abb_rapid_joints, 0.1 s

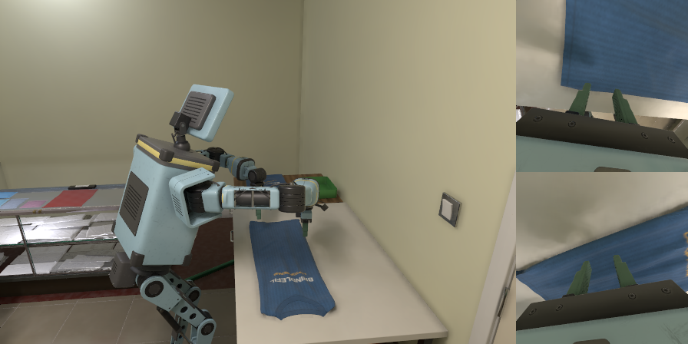R joints 119 50 -112 93 -87 73 81, 525 -317 95, 0 0 -100, -64 -77 0, 41. L joints 107 7 -95 88 89 -77 52, 442 -61 96, -7 -13 -99, -48 -86 15, 41. Torso joints 440. Base. Camera -413 -1282 875, 54 77 -34, 82 -58 -1
T_ROB_R: MoveAbsJ [119.1,50.5,-111.8,93.4,-86.6,73.1,81.1], vmax, fine, tool0;
T_ROB_R: g_MoveTo 41.3;
T_ROB_L: MoveAbsJ [106.6,7.0,-95.2,88.1,89.5,-77.2,51.6], vmax, fine, tool0;
T_ROB_L: g_MoveTo 40.6;
Set_torso [440.4];
Set_base [0.0,0.0,0.0];

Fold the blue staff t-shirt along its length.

T_ROB_R: MoveAbsJ [119.2,50.5,-111.8,93.5,-86.7,73.1,81.2], vmax, fine, tool0;
T_ROB_L: MoveAbsJ [106.2,3.6,-94.8,84.8,89.6,-77.6,49.6], vmax, fine, tool0;
Set_base [-1.8,3.6,1.8];
